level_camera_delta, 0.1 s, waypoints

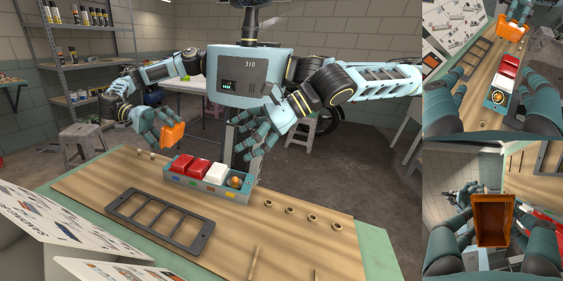R -102 247 510, 91 20 -35, -20 98 6, 55, tips 19 -35 131, 19 36 131, -19 36 131, -19 -35 131. L 86 221 444, -76 64 13, 1 -20 98, 95, tips 19 56 132, 19 -56 131, -19 -56 131, -19 56 131. Base. Camera 464, 2 47 89, 100 -4 0

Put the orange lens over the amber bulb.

R518487491492501477485t500507499i500488498m500489498r500511498 L477485503495513514501t500500500i500500500m500500500r500500500 B500501500
